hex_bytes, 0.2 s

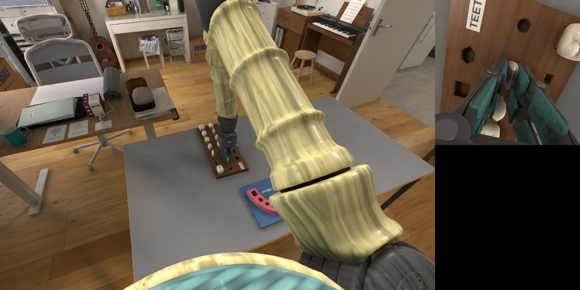R 44 762 690, 0 100 0, -94 0 -33, 13. Base. Head -30 45. Camera 809, 0 71 71, 100 0 0

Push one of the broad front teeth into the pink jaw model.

7F680473D800800800FFF800800800800800
